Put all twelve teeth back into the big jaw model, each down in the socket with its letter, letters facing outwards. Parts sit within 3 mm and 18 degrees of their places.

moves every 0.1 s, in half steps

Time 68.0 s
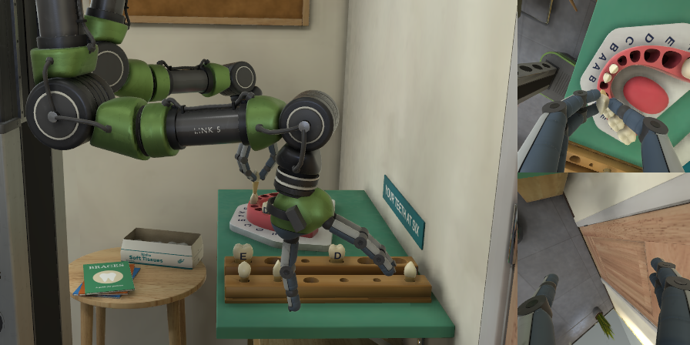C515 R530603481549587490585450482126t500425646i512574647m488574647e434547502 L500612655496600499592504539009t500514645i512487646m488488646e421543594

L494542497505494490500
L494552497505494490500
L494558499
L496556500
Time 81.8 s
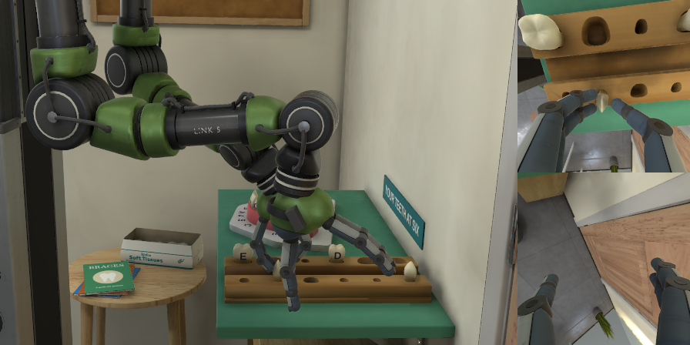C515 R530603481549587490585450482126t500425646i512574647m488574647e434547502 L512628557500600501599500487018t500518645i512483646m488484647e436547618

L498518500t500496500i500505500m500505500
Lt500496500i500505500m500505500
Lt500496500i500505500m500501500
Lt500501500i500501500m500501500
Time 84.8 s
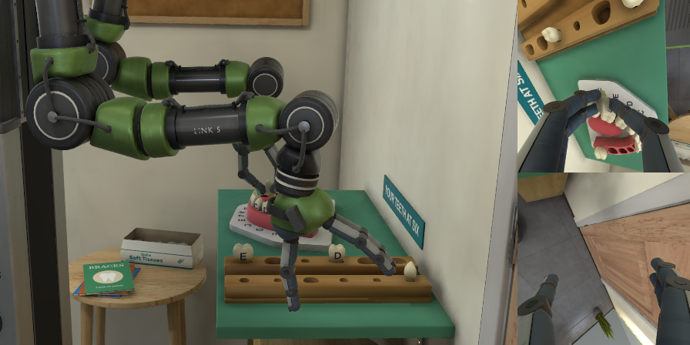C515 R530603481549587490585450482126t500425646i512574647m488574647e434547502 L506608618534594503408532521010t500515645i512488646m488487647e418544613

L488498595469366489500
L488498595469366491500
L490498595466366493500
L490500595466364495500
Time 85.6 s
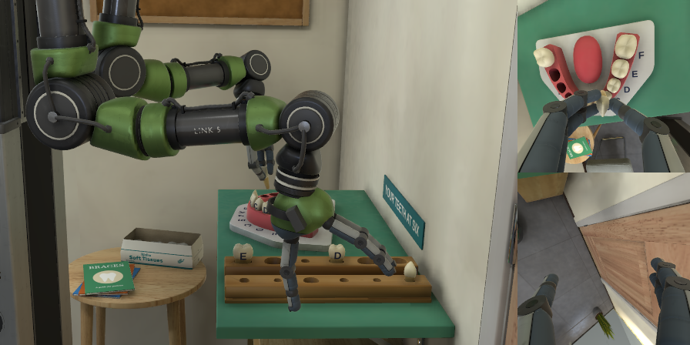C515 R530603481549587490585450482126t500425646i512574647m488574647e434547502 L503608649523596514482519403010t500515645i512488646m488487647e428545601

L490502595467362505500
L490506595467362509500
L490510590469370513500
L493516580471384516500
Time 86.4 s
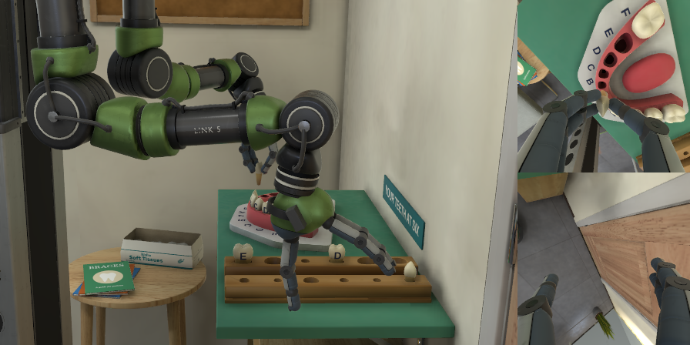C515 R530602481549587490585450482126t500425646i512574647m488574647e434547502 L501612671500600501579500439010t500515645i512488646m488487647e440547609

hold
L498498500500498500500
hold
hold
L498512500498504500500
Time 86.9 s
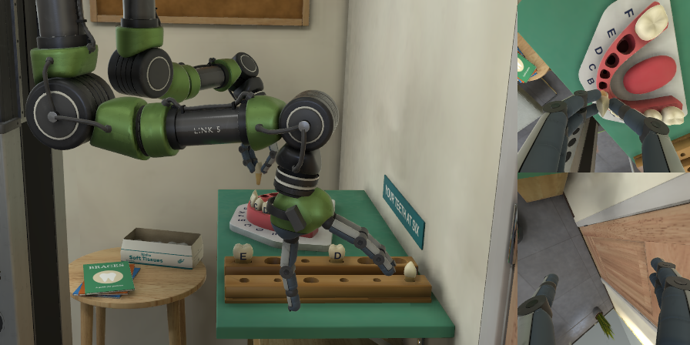C515 R530602481549587490585450482126t500425646i512574647m488574647e434547502 L501612671500600500580501440010t500515645i512488646m488487647e440547610

L498524500498508500500
L496542502496508500500
L496552502498508498500
L496558500
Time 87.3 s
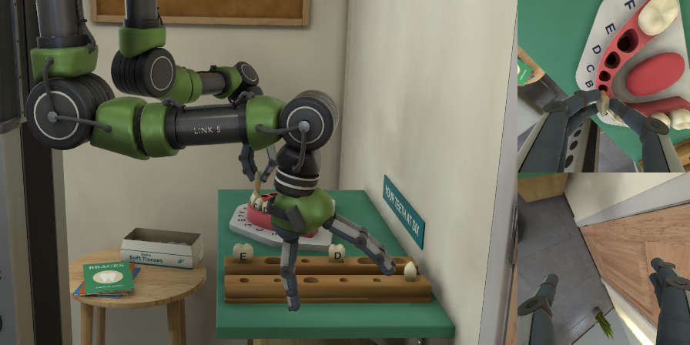C515 R530602481549587490585450482126t500425646i512574647m488574647e434547502 L501618671500600499578499437010t500515645i512488646m488487647e441547611

L498558500
L498550500
L498540500500500500500
L498528498
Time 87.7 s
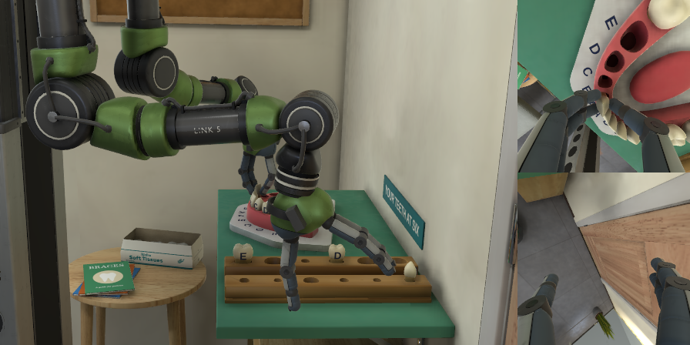C515 R530602481549587490585450482126t500425646i512574647m488574647e434547502 L501626671500600499577499436010t500515645i512488646m488487647e442547613

L498516498
L498508500
L498502500
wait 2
Lt500497499i500502499m500503499
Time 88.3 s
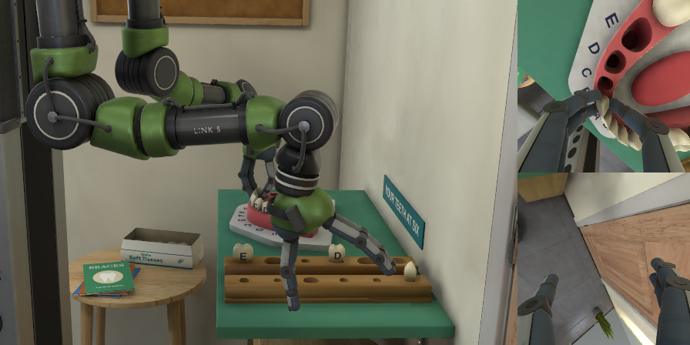C515 R530602481549587490585450482126t500425646i512574647m488574647e434547502 L501628671500600499577499436010t500515645i512488646m488487647e443547614

L498496500t500501500i500501500m500501500
Lt500502500i500498500m500498500
L498494500t500503500i500497500m500497500
L498486500t500503500i500495500m500496500
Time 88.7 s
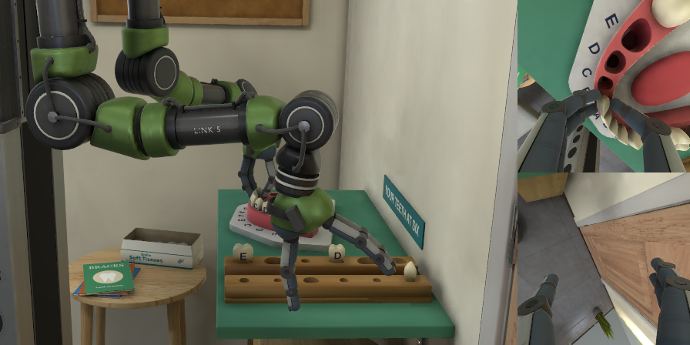C515 R530602481549587490585450482126t500425646i512574647m488574647e434547502 L501628671500600499577499436015t500517645i512486646m488485647e443547614

L498476498t500503500m500496500
L498458496i500496500m500496500
L499444488500504500500t500503500i500495500m500495500
L499442460500512500500t500511500i500488500m500489500
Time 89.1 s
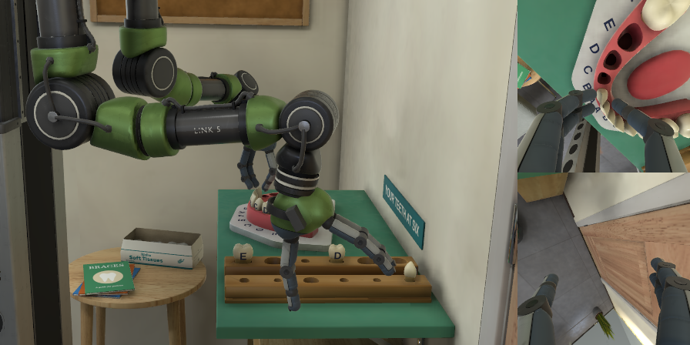C515 R530602481549587490585450482126t500425646i512574647m488574647e434547502 L501621670500600499576499436023t500521645i512481647m488480647e442547612

L499452424500520500500m500490500
L498470385500530500500
L496486357500538500500
L498494339500542500500
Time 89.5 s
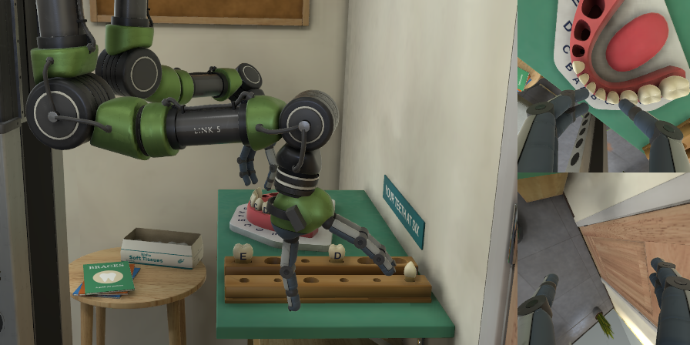C515 R530602481549587490585450482126t500425646i512574647m488574647e434547502 L501616652499600499565500424042t500530645i512471647m488471647e435546604

L501498329500544500500
L501498325500544500500
L499500321498546498500
L498500317498546498500
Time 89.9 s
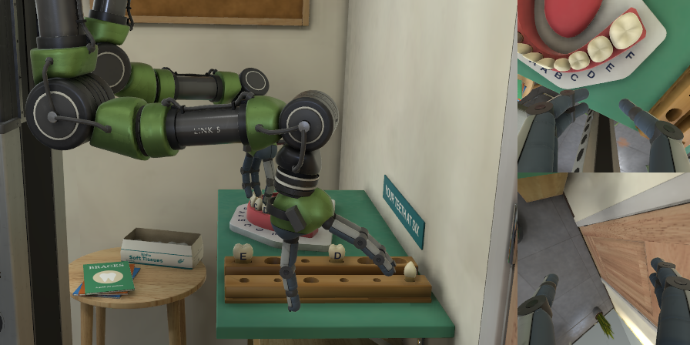C515 R530603481549587490585450482126t500425646i512574647m488574647e434547502 L502616624499600500544501410042t500531645i512471647m488471647e421544600

L492502315498546498500
L484504316498544500500
L475508321498544500500
L467516343498540500500
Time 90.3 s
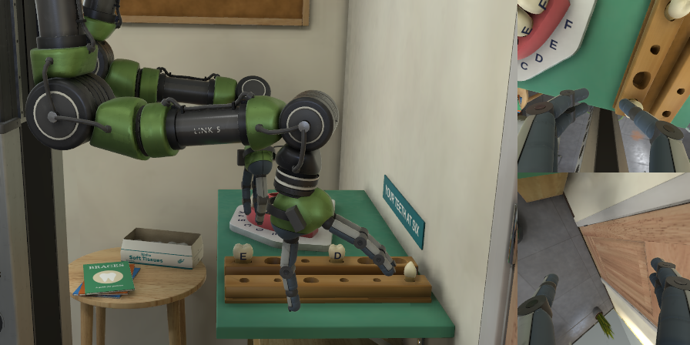C515 R530603481549587490585450482126t500425646i512574647m488574647e434547502 L500617595499600501521501402042t500531645i512471647m488471647e412542610

L465522371496534500500
L468522409496524500500
L475518444496516500500
L484510471
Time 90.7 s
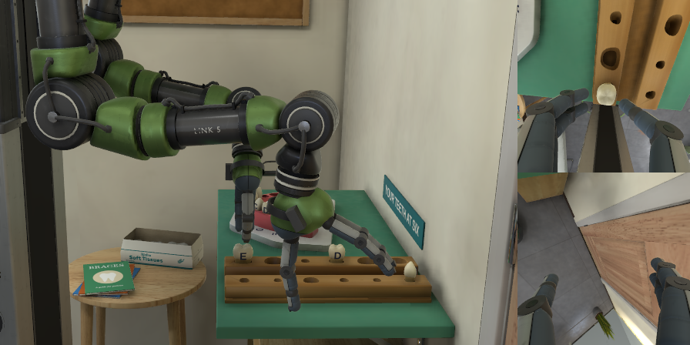C515 R530603481549587490585450482126t500425646i512574647m488574647e434547502 L495620581499600501507501400042t500531645i512471647m488471647e413542619

hold
L496502496
hold
hold
hold
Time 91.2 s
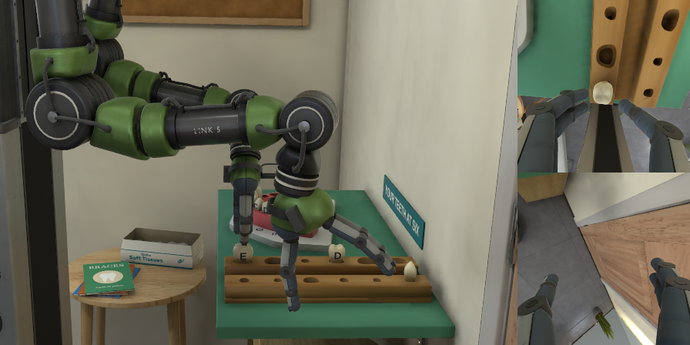C515 R530603481549587490585450482126t500425646i512574647m488574647e434547502 L494621580499600500506500400042t500531645i512471647m488471647e414542620

L498510502
L496522502
L496538502502500498500
L498546500t500496500i500504500m500505500
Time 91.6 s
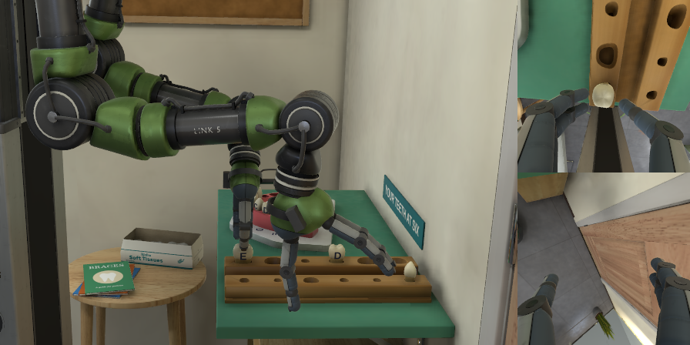C515 R530603481549587490585450482126t500425646i512574647m488574647e434547502 L494625580499600500506500400042t500530645i512471647m488471647e414543620

L498540500i500505500
L498530500500500500500t500496500i500505500m500505500
Lt500496500i500505500m500505500
L498508500t500496500i500505500m500505500
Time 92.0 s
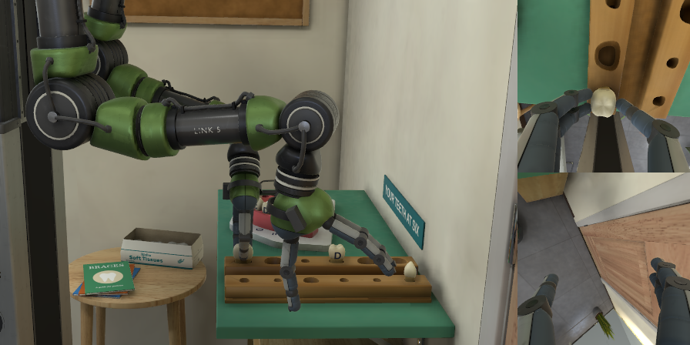C515 R530603481549587490585450482126t500425646i512574647m488574647e434547502 L494629580499600500506501400032t500526645i512477647m488477647e416543620

L498504500t500496500i500505500m500505500
Lt500499500i500501500m500501500
Lt500495499i500503499m500504499
Lt500491497i500506498m500507498
Lt500489496i500508497m500509497
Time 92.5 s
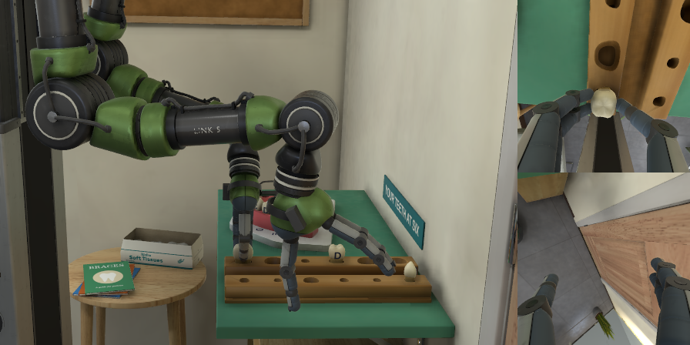C515 R530603481549587490585450482126t500425646i512574647m488574647e434547502 L494630580499600500506500400029t500524645i512478646m488478647e416543620

Lt500490497
L498494502t500490497i500509498m500509497
L498480502
L502450502498502496500
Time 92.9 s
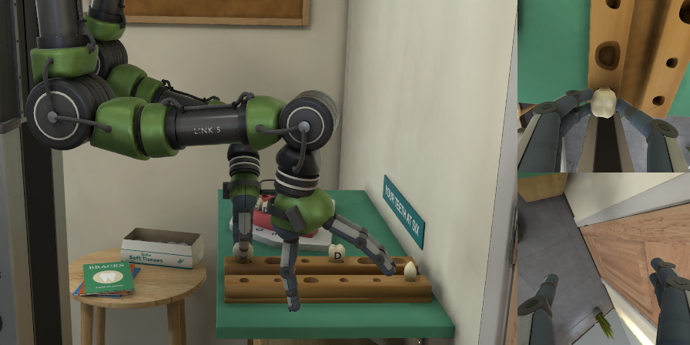C515 R530603481549587490585450482126t500425646i512574647m488574647e434547502 L494628580500600500506500400028t500524645i512478647m488479647e416543620

L505416506495508490500
L516394527494526479500
L527392565495556469500
L539412604503588460500
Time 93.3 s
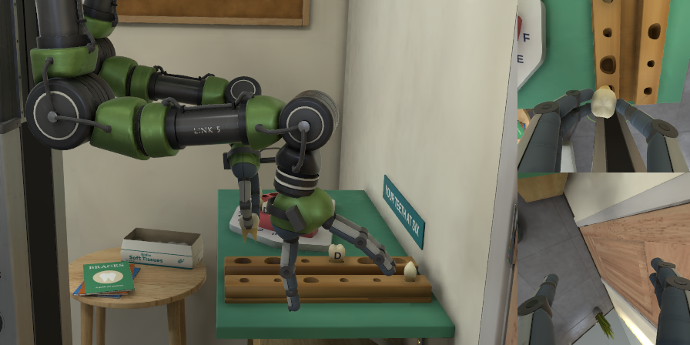C515 R530602481549587490585450482126t500425646i512574647m488574647e434547502 L498613586511599497488498401028t500524645i512478647m488479647e410541618

L547442636518612455500
L549468657536626459500
L544486668551630468500
L537494674562632483500
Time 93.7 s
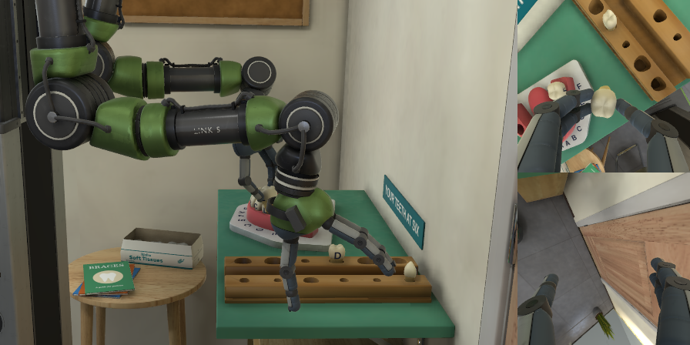C515 R530603481549587490585450482126t500425646i512574647m488574647e434547502 L506607610533594500431524431028t500524645i512478647m488479647e414543608

L531496673569630496500
L530496671569630510500
L528498669567630520500
L530500667562630529500
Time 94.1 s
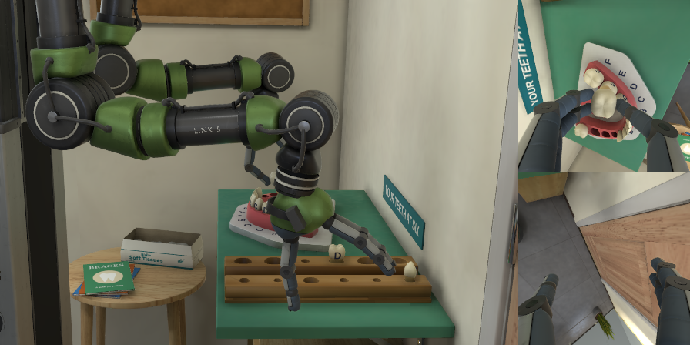C515 R530602481549587490585450482126t500425646i512574647m488574647e434547502 L512607638534594509406534504028t500524645i512478647m488479647e425545608

L532500667555632537500
L534502667542632544500
L536506666530634549500
L535510658516628550500
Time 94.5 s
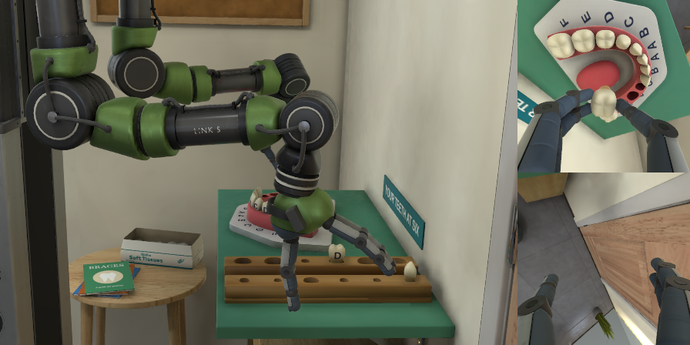C515 R530603481549587490585450482126t500425646i512574647m488574647e434547502 L517608663520598509431508572028t500524645i512478647m488479647e437547610

L532514643504616547500
L526516615497594538500
L519514582494566528500
L510508549495540516500
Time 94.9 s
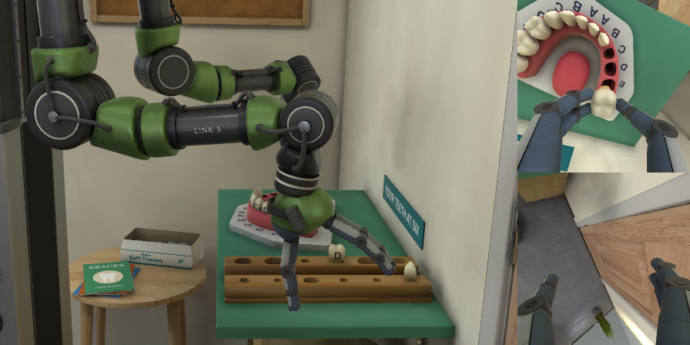C515 R531602481549587490585450482126t500425646i512574647m488574647e434547502 L521611681502600501473500596028t500524645i512478647m488479647e450547617

L504504524497520508500
L501500508
hold
hold
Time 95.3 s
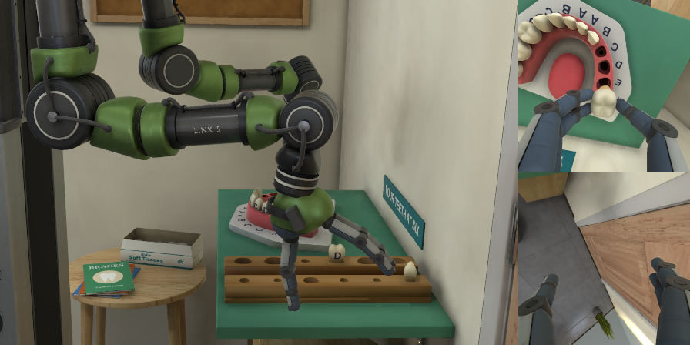C515 R530602481549587490585450482126t500425646i512574647m488574647e433547502 L521611683500600500478500598028t500524645i512478647m488479647e453546619

hold
hold
L498510500
L496522498502500498500
L496540498
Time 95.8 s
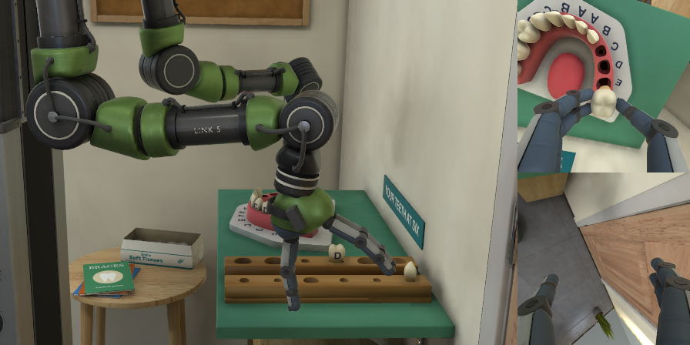C515 R530602481549587490585450482126t500425646i512574647m488574647e434547502 L521613683500600500478500598028t500524645i512478647m488479647e453546619

L496552498
L496558500
L498556500
L498548500
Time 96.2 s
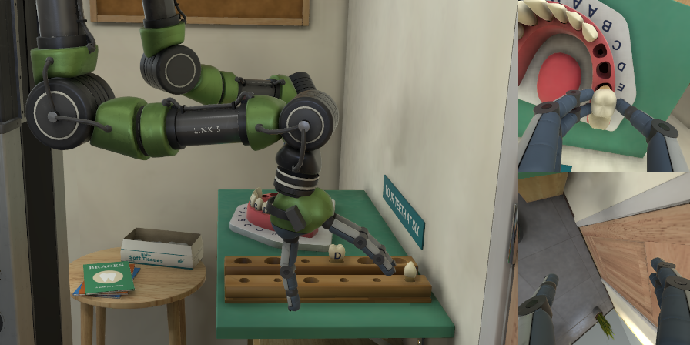C515 R530602481549587490585450482126t500425646i512574647m488574647e434547502 L521622683500600501478499598028t500524645i512478647m488479647e454546620

L498540500
L498526498
L498516498
hold
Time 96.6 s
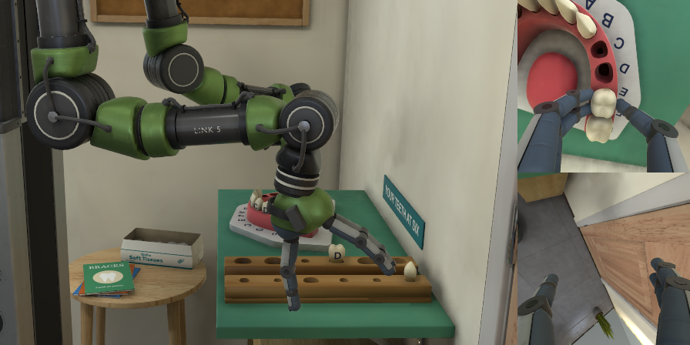C515 R530602481549587490585450482126t500425646i512574647m488574647e434547502 L521627683501600501478499598028t500524645i512478647m488479647e455546621

L498502500
L498500500
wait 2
Lt500495499i500505499m500505499
L498498500t500499500i500501500m500501500
L498496500t500502500i500498500m500498500
L498494500t500503500i500497500m500497500
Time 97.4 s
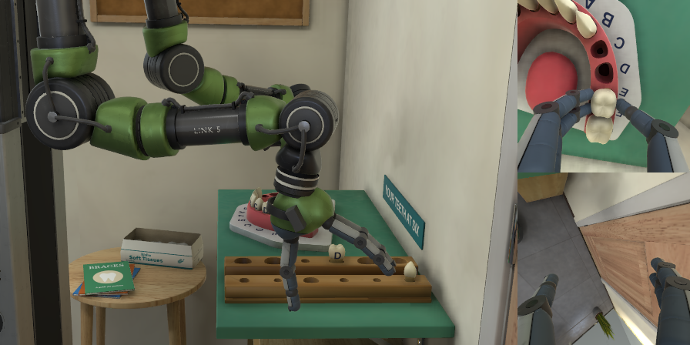C515 R530603481549587490585450482126t500425646i512574647m488574647e434547502 L521627683501600501478499598031t500525645i512477647m488478647e455546621

L498488500t500504500i500496500m500496500
L498476500i500496500m500496500
L498458496500502500500i500496500m500496500
L503444486500506500500t500496501i500504500m500504500
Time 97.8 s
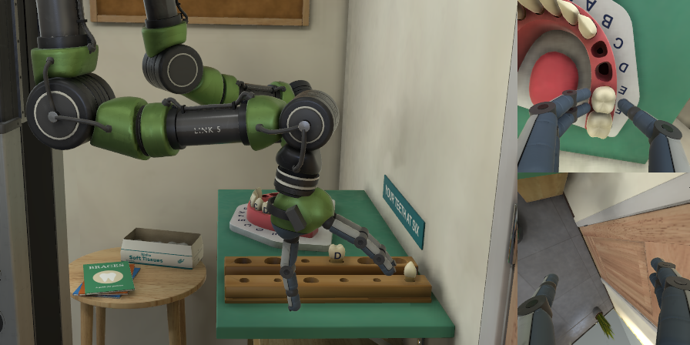C515 R530602481549587490585450482126t500425646i512574647m488574647e434547502 L521624683501600501478499598038t500529645i512473647m488473647e454546620

L516444459500516498500
L531454424500530496500
L546472389503544494500t500497499i500503499m500503499
L556486362503554492500t500498500i500501500m500501500
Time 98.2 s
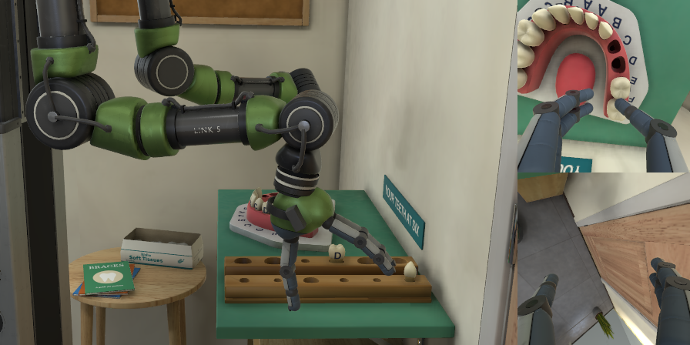C515 R530602481549587490585450482126t500425646i512574647m488574647e433547502 L526617673502600501491499600029t500524646i512478647m488478647e450547616

L561494349503560490500
L564498343503562490500
L564500341503564490500
L564500341505564490500
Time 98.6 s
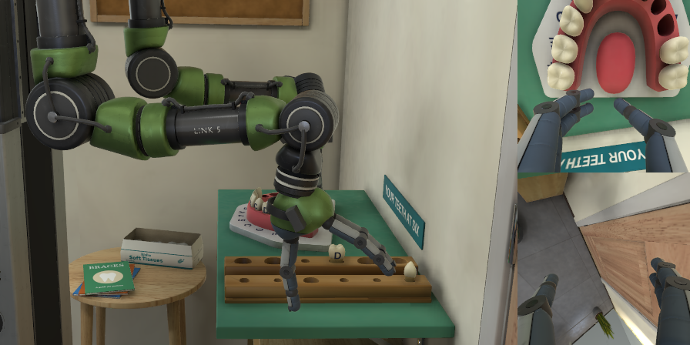C515 R530603481549587490585450482126t500425646i512574647m488574647e434547502 L536616649507600502525496597028t500523646i512478647m488478647e444547613

L566500339505564490500
L566500339507564491500
L568500339507564491500
L568498339507564491500
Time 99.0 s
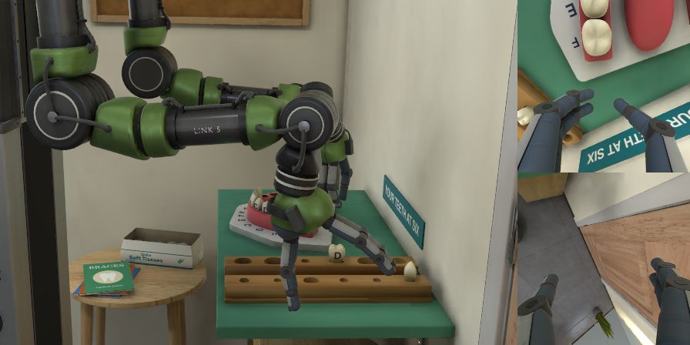C515 R530602481549587490585450482126t500425646i512574647m488574647e434547502 L547616624513599503556490582028t500523646i512478647m488478647e445547612

L568498339507562491500
L566500339509562491500
L566500339511562491500
L566500341511564491500
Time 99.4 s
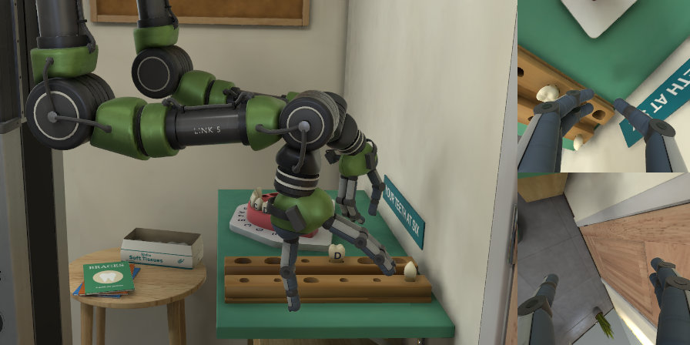C515 R530603481549587490585450482126t500425646i512574647m488574647e434547502 L558616598518598503580483558028t500523646i512478647m488478647e452546609

L566502341511562493500
L563504347513560493500
L558508360511554493500
L548512380511548493500
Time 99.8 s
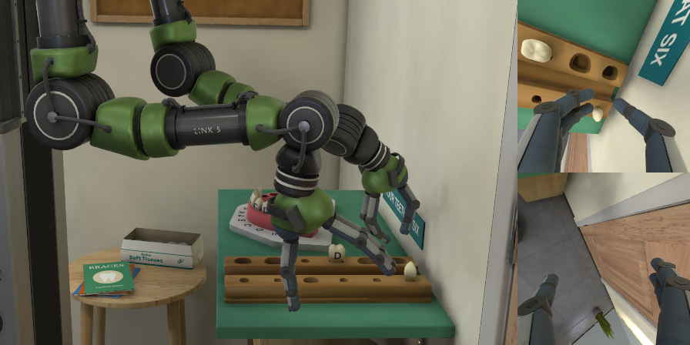C515 R530603481549587490585450482126t500425646i512574647m488574647e433547502 L568617573523597504593477527028t500523646i512478647m488478647e464544602

L536512413506534495500
L521510444504524496500
L511506471
hold
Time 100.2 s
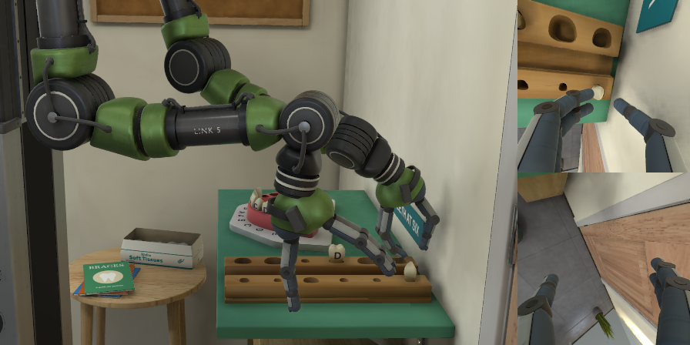C515 R530603481549587490585450482126t500425646i512574647m488574647e433547502 L573619562526597503596474511028t500523646i512478647m488478647e470541597

hold
hold
hold
hold
L498510502500494500500
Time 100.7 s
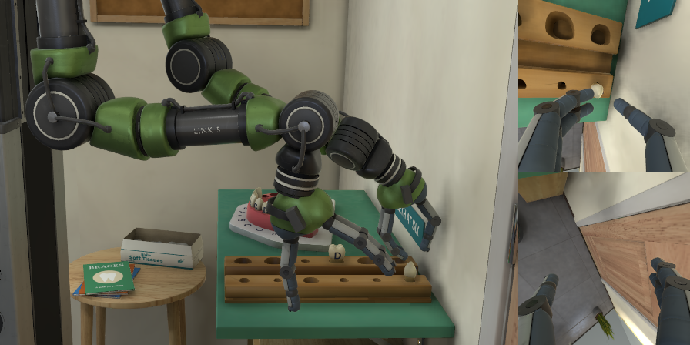C515 R530603481549587490585450482126t500425646i512574647m488574647e433547502 L574619561526597503596474510028t500523646i512478647m488478647e470541597

L498524504500488500500
L498540504500486500500
L498548502500488500500t500495500i500505500m500505500
L498542500500492500500t500494500i500506500m500506500
